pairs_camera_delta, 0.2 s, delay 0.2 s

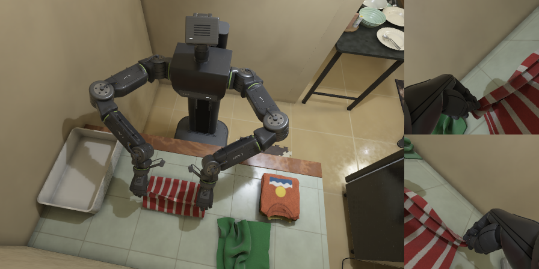R -246 252 951, -5 58 81, -17 79 -58, 0, tips 12 41 102, 19 43 106, 4 35 104, -10 38 102, -23 40 92. L -7 295 935, -5 58 81, 20 -79 58, 0, tips 12 -42 103, 18 -39 104, 2 -42 107, -11 -38 102, -23 -40 92. Base. Camera 1909, 2 -46 -89

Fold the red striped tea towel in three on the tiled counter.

R: position x=-2 y=+10 z=+2 rotation rx=+0.5 ry=+0.1 rz=+0.0 thumb thumb_x=+6 thumb_y=+27 thumb_z=-18 index index_x=-4 index_y=-22 index_z=-12 middle middle_x=+1 middle_y=-7 middle_z=-4 ring ring_x=+0 ring_y=+0 ring_z=+0 | L: position x=-2 y=+10 z=+2 rotation rx=+0.5 ry=+0.1 rz=+0.0 thumb thumb_x=+6 thumb_y=-30 thumb_z=-20 index index_x=-3 index_y=+19 index_z=-11 middle middle_x=+3 middle_y=+13 middle_z=-7 ring ring_x=+0 ring_y=+0 ring_z=+0 little little_x=+0 little_y=+0 little_z=+0 | base forward=-20 left=+0 turn_left=+0.0
